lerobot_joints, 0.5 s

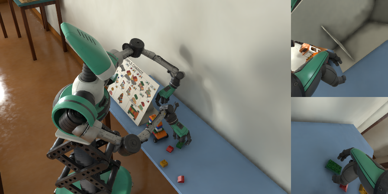R joints 61 -4 -74 71 12 -92 86, 528 102 42, 0 -2 -100, 94 -34 0, 58, tips 15 10 124, 23 83 126, 6 83 125, -10 40 66, -21 39 59. L joints 95 71 -108 89 120 -92 -127, 378 364 83, -1 0 -100, 77 64 0, 41, tips 15 -19 124, 24 -75 125, 6 -75 125, -10 -40 66, -22 -39 59. Torso joints 244. Base. Camera 519 -1072 1285, -14 77 -63, 98 20 3
{"right_j1.pos": 60.8, "right_j2.pos": -4.3, "right_j3.pos": -73.9, "right_j4.pos": 70.9, "right_j5.pos": 12.4, "right_j6.pos": -92.4, "right_j7.pos": 85.9, "right_grip.pos": 60, "right_thumb_x.pos": 14.6, "right_thumb_y.pos": 10.3, "right_thumb_z.pos": 124.2, "right_index_x.pos": 23.3, "right_index_y.pos": 82.6, "right_index_z.pos": 125.6, "right_middle_x.pos": 6.4, "right_middle_y.pos": 83.1, "right_middle_z.pos": 125.0, "right_ring_x.pos": -10.0, "right_ring_y.pos": 40.1, "right_ring_z.pos": 65.6, "right_little_x.pos": -21.2, "right_little_y.pos": 39.2, "right_little_z.pos": 59.3, "left_j1.pos": 94.9, "left_j2.pos": 71.0, "left_j3.pos": -107.6, "left_j4.pos": 89.1, "left_j5.pos": 120.3, "left_j6.pos": -92.1, "left_j7.pos": -126.5, "left_grip.pos": 43, "left_thumb_x.pos": 15.2, "left_thumb_y.pos": -18.7, "left_thumb_z.pos": 124.3, "left_index_x.pos": 23.8, "left_index_y.pos": -74.6, "left_index_z.pos": 125.1, "left_middle_x.pos": 5.8, "left_middle_y.pos": -74.7, "left_middle_z.pos": 125.3, "left_ring_x.pos": -10.1, "left_ring_y.pos": -40.3, "left_ring_z.pos": 66.2, "left_little_x.pos": -21.6, "left_little_y.pos": -39.3, "left_little_z.pos": 59.2, "t1.pos": 244.2, "forward.pos": 0.0, "left.pos": 0.0, "turn_left.pos": 0.0}

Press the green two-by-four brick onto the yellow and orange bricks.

{"right_j1.pos": 61.3, "right_j2.pos": -4.4, "right_j3.pos": -76.0, "right_j4.pos": 69.0, "right_j5.pos": 13.4, "right_j6.pos": -90.0, "right_j7.pos": 87.6, "right_grip.pos": 50, "right_thumb_x.pos": 14.6, "right_thumb_y.pos": 16.3, "right_thumb_z.pos": 124.2, "right_index_x.pos": 23.3, "right_index_y.pos": 78.6, "right_index_z.pos": 125.6, "right_middle_x.pos": 6.5, "right_middle_y.pos": 78.1, "right_middle_z.pos": 125.0, "right_ring_x.pos": -10.1, "right_ring_y.pos": 40.3, "right_ring_z.pos": 65.3, "right_little_x.pos": -21.5, "right_little_y.pos": 39.5, "right_little_z.pos": 59.0, "left_j1.pos": 94.8, "left_j2.pos": 70.9, "left_j3.pos": -107.7, "left_j4.pos": 89.0, "left_j5.pos": 120.2, "left_j6.pos": -91.9, "left_j7.pos": -126.6, "left_grip.pos": 43, "left_thumb_x.pos": 15.1, "left_thumb_y.pos": -18.9, "left_thumb_z.pos": 124.3, "left_index_x.pos": 23.8, "left_index_y.pos": -74.4, "left_index_z.pos": 125.1, "left_middle_x.pos": 5.8, "left_middle_y.pos": -74.7, "left_middle_z.pos": 125.3, "left_ring_x.pos": -10.2, "left_ring_y.pos": -40.3, "left_ring_z.pos": 65.6, "left_little_x.pos": -20.7, "left_little_y.pos": -39.4, "left_little_z.pos": 59.9, "t1.pos": 245.0, "forward.pos": 0.0, "left.pos": 0.2, "turn_left.pos": 0.0}
